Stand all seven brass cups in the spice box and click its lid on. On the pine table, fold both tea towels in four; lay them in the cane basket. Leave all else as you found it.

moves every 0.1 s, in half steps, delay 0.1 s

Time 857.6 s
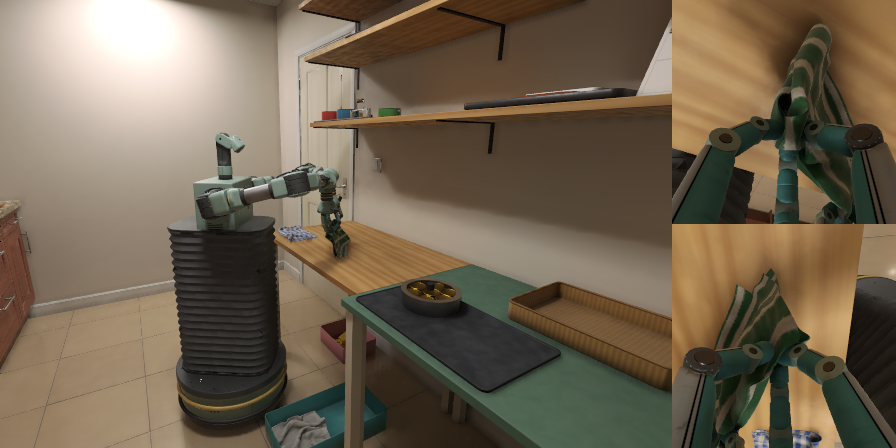C513 R492600647506600500401506508006t500482643i503498645m489501645e458537583 L495600684506600500600494492006t500517643i509497645m493501645e459542747

R525434486499500488500 L521434486499500488500
R521436482499500488500 L519436483499500486500
R516436475499500486500 L514436479501500484500
R514438471499500484500 L512438473501500484500
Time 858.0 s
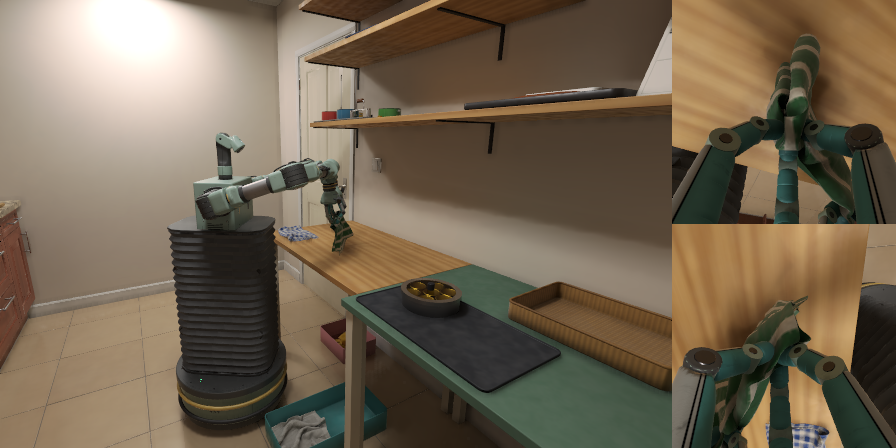C513 R496589645513599499401513508006t500482643i503498645m489501645e456529583 L499590682513599499599487492006t500517643i509497645m493501645e458536744

R512440467499500482500 L512438469499500482500
R513440465499500482500 L513438465499500482500
R513440461499500482500 L513440461499500482500
R513442457499500482500 L513442457499500482500
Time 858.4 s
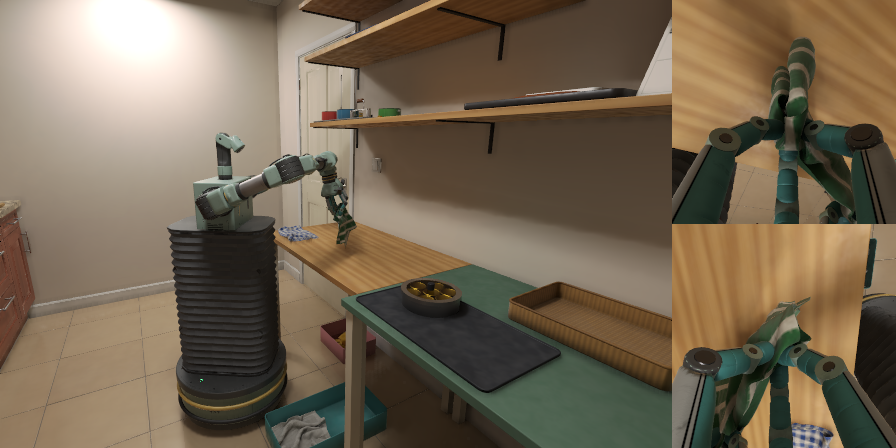C513 R499579640523597498403523508007t500482643i503498645m489501645e452523578 L502579677523597498597477492006t500517643i509497645m493501645e458530740

R511446455499500484500 L511448457499500484500
R509454457499500486500 L509452457499500484500
R505460464499500488500 L507460461499500488500
R504468468499500490500 L504466468499500490500
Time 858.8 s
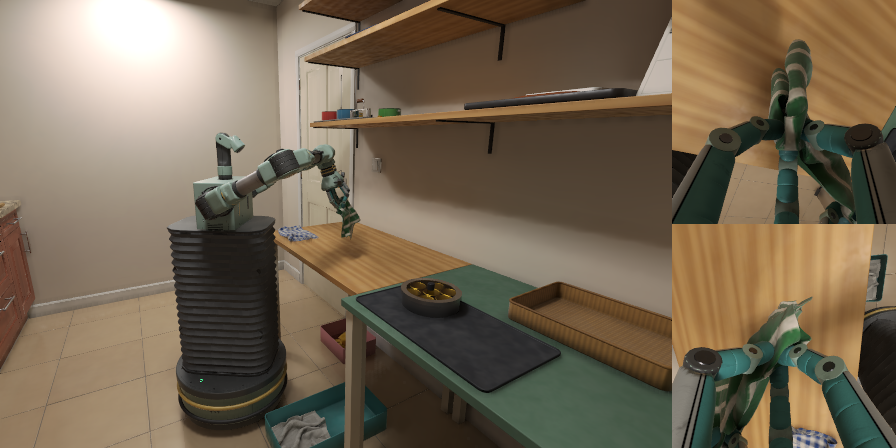C513 R502570632532595498406532508007t500482643i503498645m489501645e448519572 L505570669532595498594467492006t500517643i509497645m493501645e458525734

R502474474499500492500 L502474474499500492500
R500480480500500494500 L501480482500500494500
L499488488
hold
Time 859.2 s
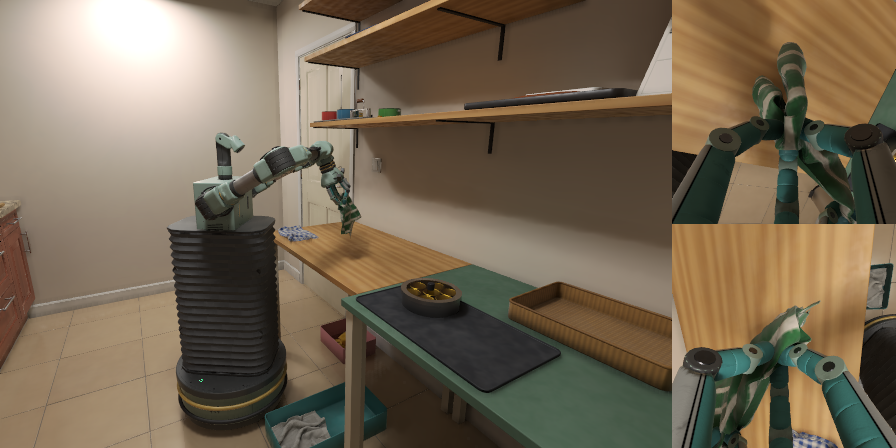C513 R503566628536593497407536507007t500482644i503498645m489501645e446517569 L506566665536593497593464492006t500517643i509497645m493501645e458523731

L498496500500500498500
hold
hold
hold
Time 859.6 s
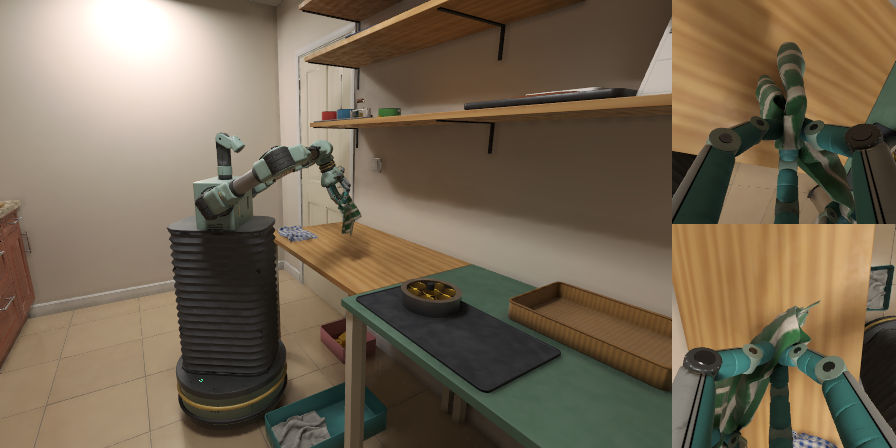C513 R503566628537593497407537507007t500482644i503498645m489501645e446517569 L506566665537593497592463492006t500517643i509497645m493501645e458523731

hold
hold
hold
hold
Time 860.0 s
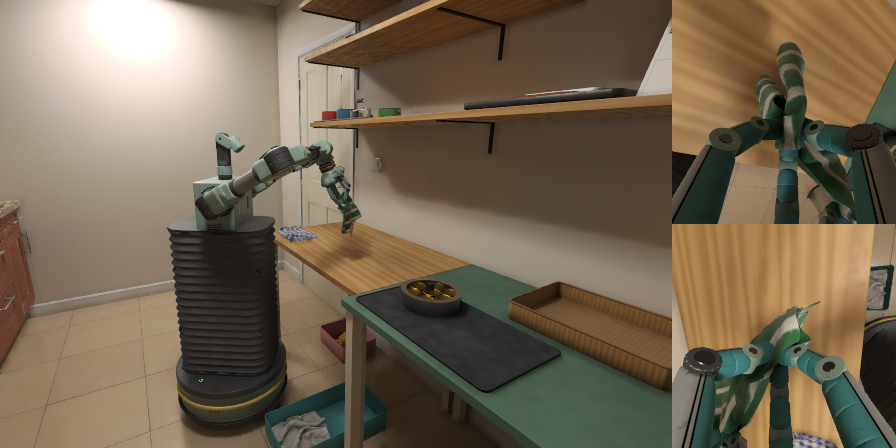C513 R503566628537593497407537507007t500482644i503498645m489501645e446517569 L506566665537593497592463492006t500517643i509497645m493501645e458523731

hold
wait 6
B496497504
B486491515
B474483528
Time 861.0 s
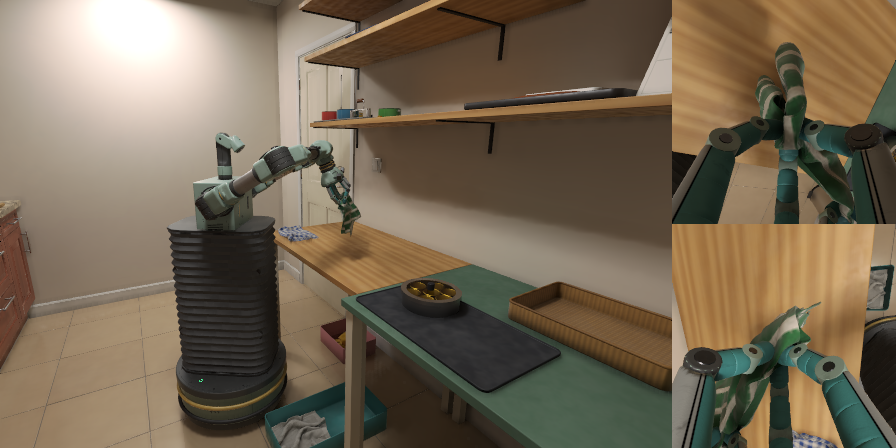C513 R503567629536593498407536507007t500482644i503498645m489501645e445517569 L505567666537593498593463493006t500517643i509497645m493501645e454523731

B463475539
R484490495 B456469547
R490494494500500498500 B452466553
R500500498 B451465554
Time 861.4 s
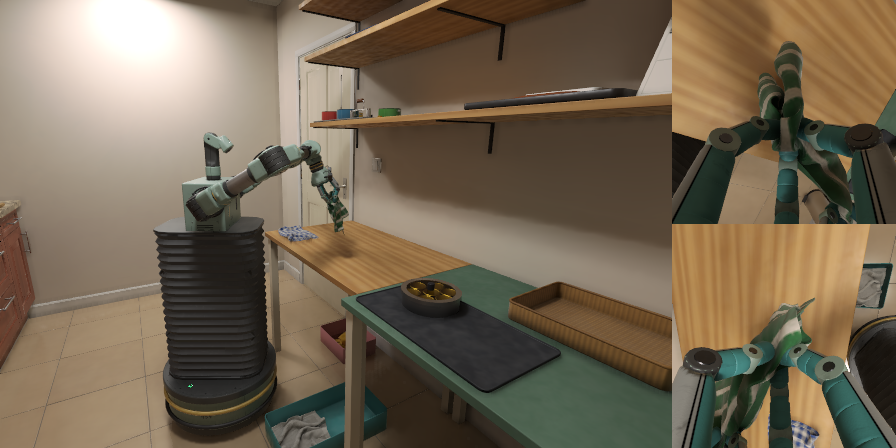C513 R486565635537593502407537495007t500482644i503498645m489501645e437517568 L484565672538593502593462505006t500517643i509497645m493501645e425522731

B454467551
B460472544
B469478535
B479486523
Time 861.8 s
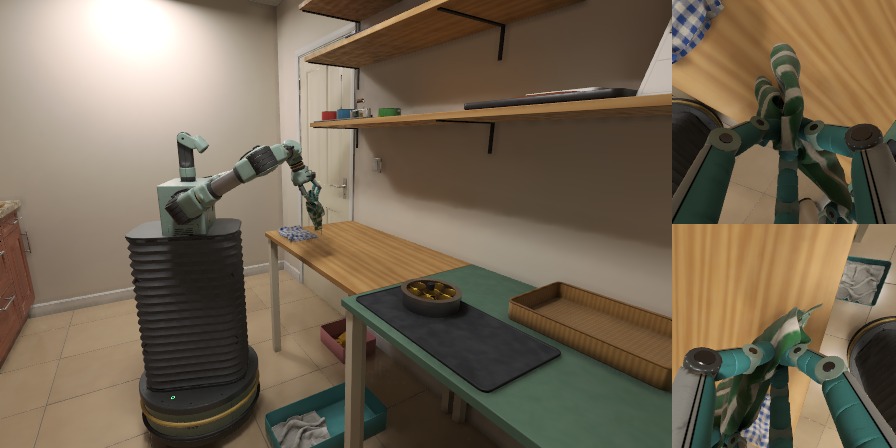C513 R468566640537593507409537482007t500482644i503498645m488501645e430517568 L461566676537593508591462518006t500517643i509497645m493501645e396523726

B491494510
B495493507
B491484514
L495496497 B484471525
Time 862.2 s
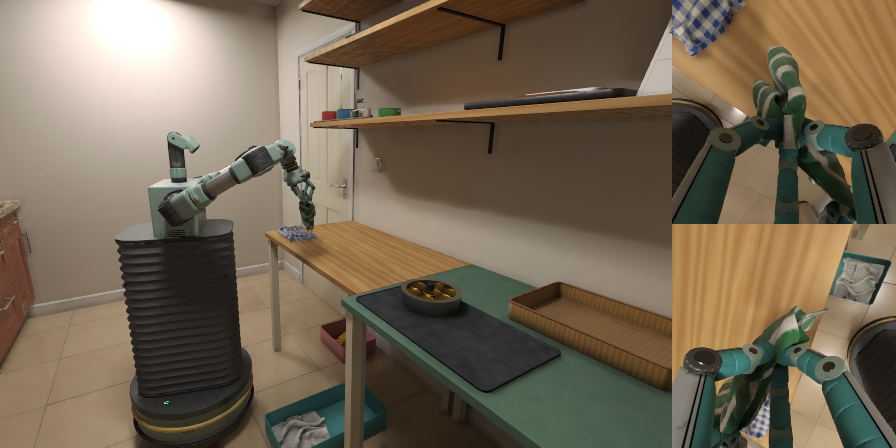C513 R465567642536593508410537478007t500482643i503498645m488501645e429518567 L457567677536593509590463522006t500517643i509497645m493501645e389523724

B477460534
B472452541
B470447546
B470445548
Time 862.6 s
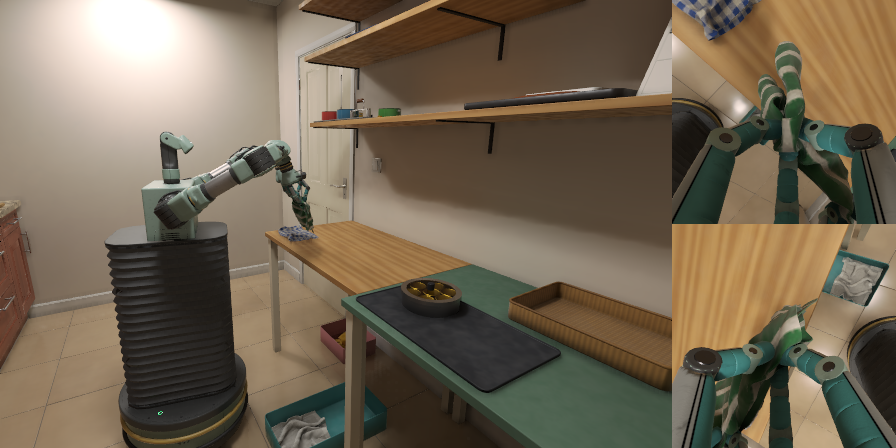C513 R455565635535593513413537469007t500482643i503498645m488501645e428517556 L443565669535593513587462531006t500517643i509497645m493501645e371522708

R506504507 B471447546
B474452542
B478460536
B483469527
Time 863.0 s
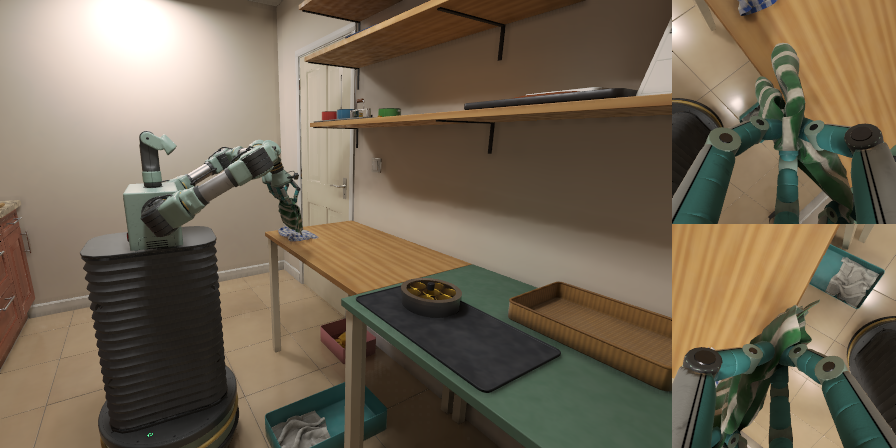C513 R447566628533593517417537458007t500482643i503498645m488501645e430517547 L430566660533593517583463542006t500517643i509497645m493501645e354523690

B489481517
B495492507
B499494501
B501488499
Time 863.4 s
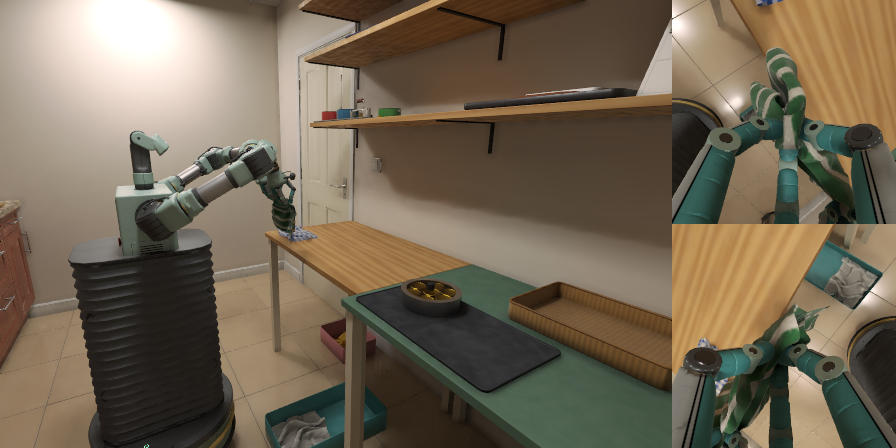C513 R445566625532593519419537454007t500482643i503498645m488501645e431517545 L426566657532593519581463546006t500517643i509498645m493501645e350523685

B501478500
B500468500
B499460500
B499453500
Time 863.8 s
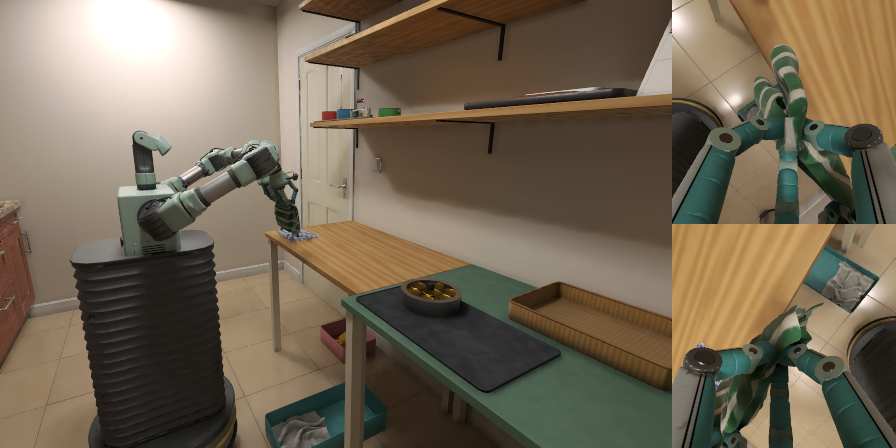C513 R450566617532593518419537454007t500482643i503498645m488501645e438517533 L432566649532593518581463546006t500517643i509498645m493501645e357522674

B499446500
B500441500
B500437500
B500434500
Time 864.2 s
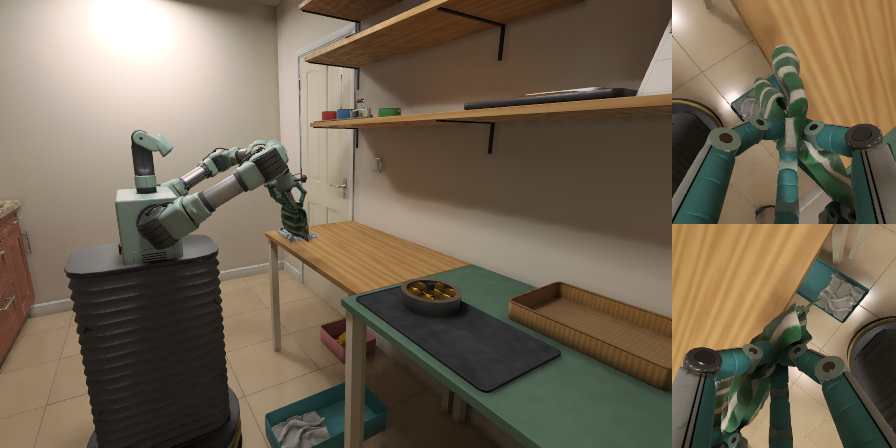C513 R461566596532593518419537454007t500482643i503498645m488501645e450517512 L443566628532593519581463546006t500517643i509498645m493501645e369523653

B500431500
B500430500
B500431500
B500433500
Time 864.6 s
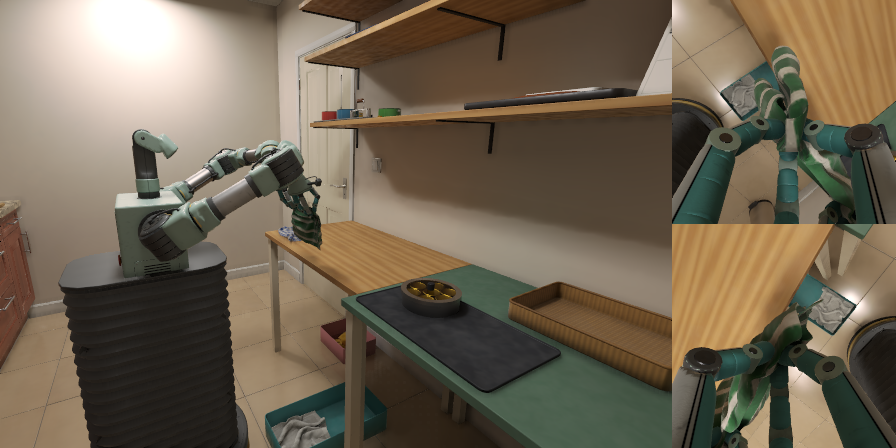C513 R476566570532593518419537454007t500482643i503498645m488501645e464517486 L458566602532593519581463546006t500517643i509498645m493501645e383523627

B500435500
B500439501
B500444501
B500451500
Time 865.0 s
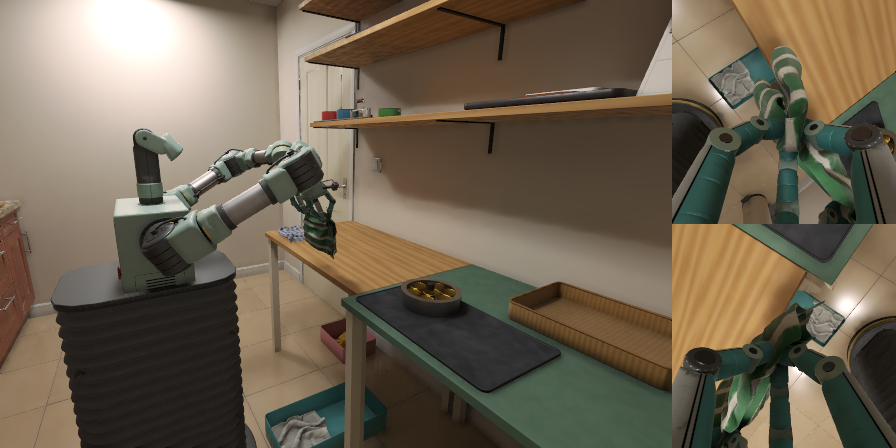C513 R489566549532593519419537454007t500482643i503498645m488501645e475517468 L470566581532593519581463546006t500517643i509498645m493501645e394523609

B500458500
B500465500
B499473500
B499482500
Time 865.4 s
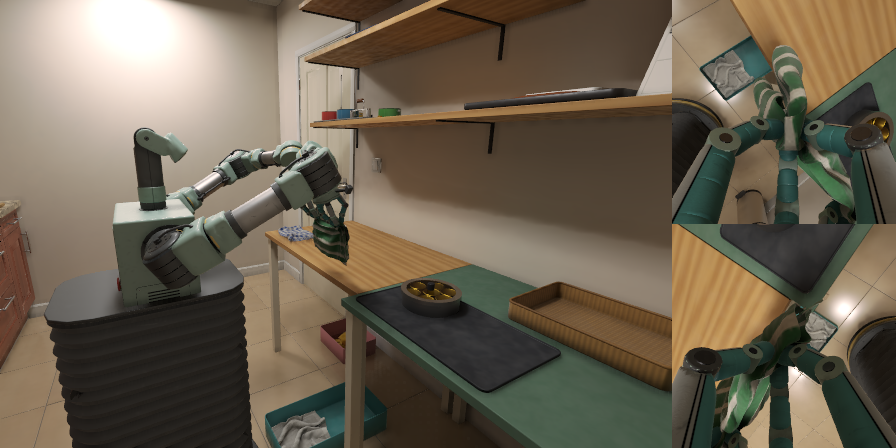C513 R499566531532593519419537454007t500482643i503498645m488501645e485517450 L480566563532593519581463546006t500517643i509498645m493501645e404523590

B500492500
B502496500
B504493500
B507485500
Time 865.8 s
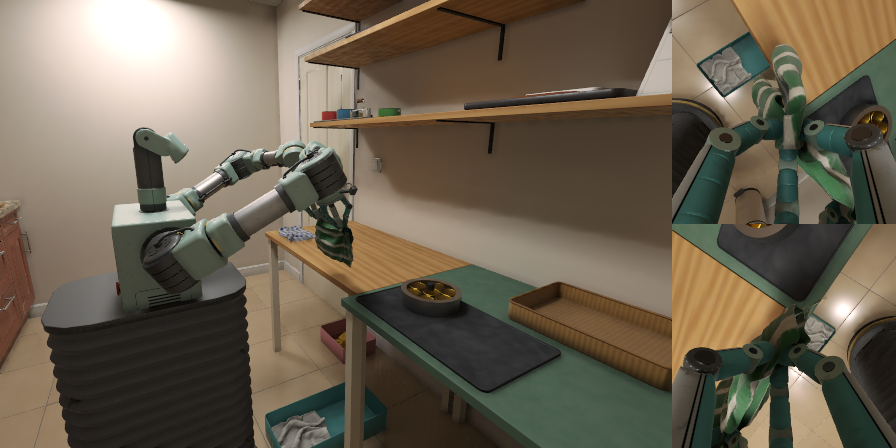C513 R500566528532593518419537454007t500482643i503498645m488501645e488517447 L482566560532593519581463546006t500517643i509498645m493501645e406523588

B511476500
B515469500
B519462500
B521457500
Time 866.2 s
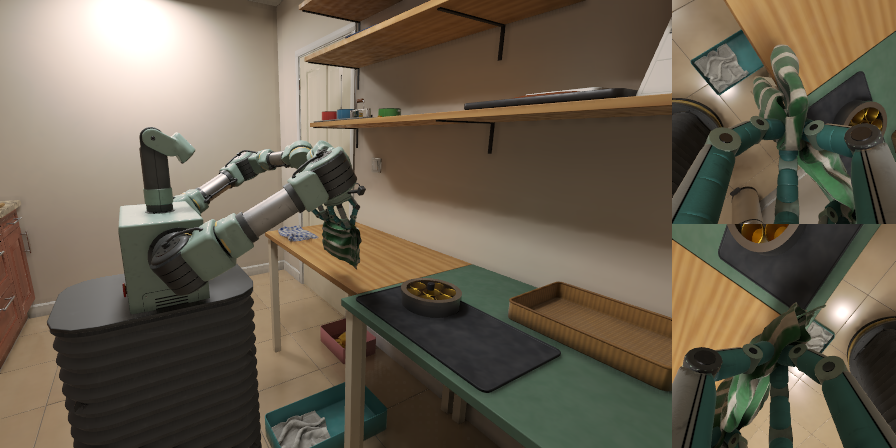C513 R511566521532593518419537454007t500482643i503498645m488501645e499517439 L492566553532593519581463546006t500517643i509498645m493501645e419523579

B524451501
B526447501
B528443501
B529440500
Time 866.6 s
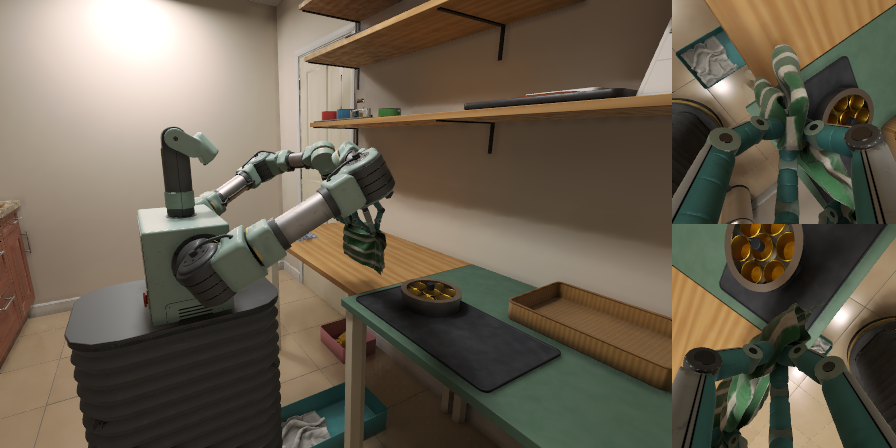C513 R530566509532593518420537454007t500482643i503498645m488501645e520517426 L512566541532593519580463546006t500517643i509498645m493501645e439523566

B530437500
B531436500
B531435501
B531436501
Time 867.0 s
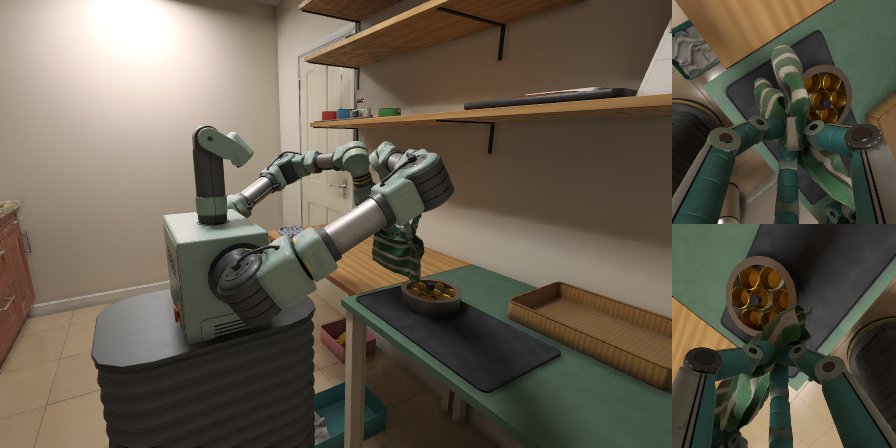C513 R555566491532593519419537454007t500482643i503498645m488501645e545517408 L537566523532593519581463546006t500517643i509498645m493501645e464523549

B530437501
B530440500
B528442500
B526446500
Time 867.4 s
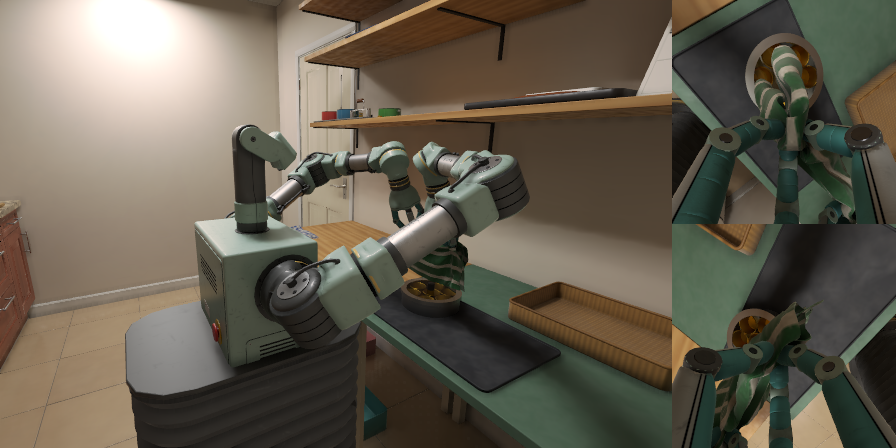C513 R580566475532593519420537454007t500482643i503498645m488501645e569517392 L562566507532593519580463546006t500517643i509498645m493501645e488523533

B524451501
B521457501
B518463500
B515469500
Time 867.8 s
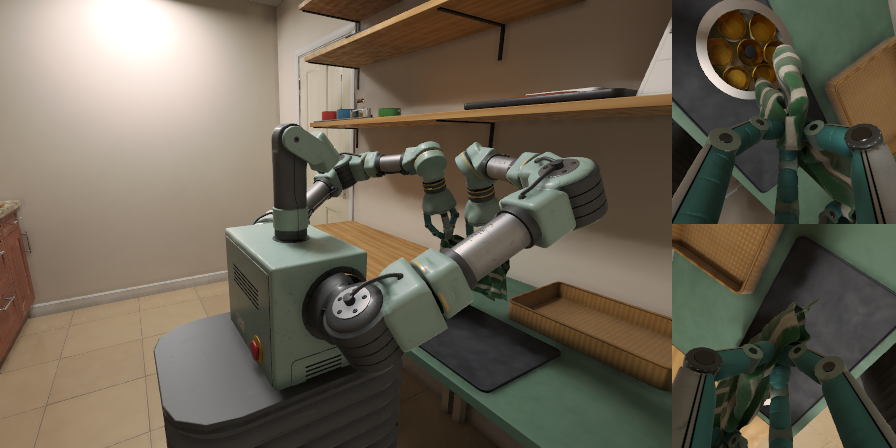C513 R599566462532593519420537454007t500482643i503498645m488501645e587517381 L580566494532593519580463546006t500517643i509498645m493501645e505523521

B512476500
B508483500
B504490500
hold
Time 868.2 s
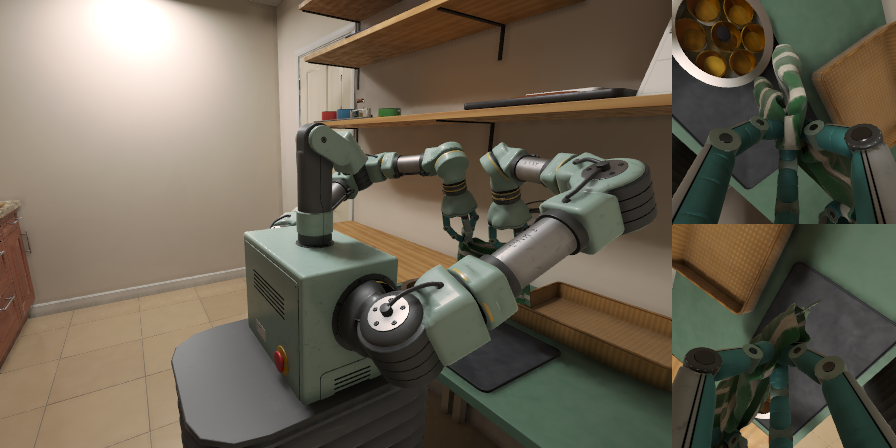C513 R608566456532593519420537454007t500482643i503498645m488501645e594517376 L589566488532593519580463546006t500517643i509498645m493501645e512523516

hold
hold
hold
hold
